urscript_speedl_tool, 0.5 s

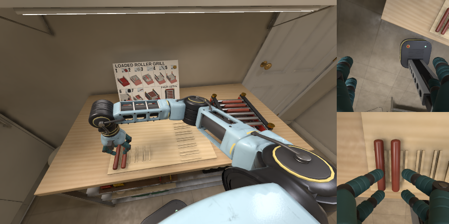R -214 469 230, -7 100 -1, 99 7 15, 25, tips 19 -21 131, 19 21 130, -19 21 131, -19 -21 131. L -439 173 19, 0 100 0, 88 0 47, 112, tips 19 66 131, 19 -66 131, -19 -66 131, -19 66 131. Base. Head -28 46. Camera 560, 0 72 70, 100 0 0

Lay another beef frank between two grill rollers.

speedl(in_tool([0.004, 0.009, 0.084, 0.00, 0.00, 0.00]), a=5) # right
rq_move(219) # right
set_thumb([0.000, 0.005, -0.001]) # right
set_index([0.000, -0.009, -0.002]) # right
set_middle([0.000, -0.010, -0.002]) # right
set_ring([0.000, 0.008, -0.002]) # right
speedl(in_tool([0.000, -0.001, 0.000, 0.00, 0.00, 0.00]), a=5) # left
rq_move(0) # left
set_thumb([0.000, 0.000, 0.000]) # left
set_index([0.000, 0.000, 0.000]) # left
set_middle([0.000, 0.000, 0.000]) # left
set_ring([0.000, 0.000, 0.000]) # left
set_base([0.000, 0.000, 0.000])
set_head([0.00, 0.00])
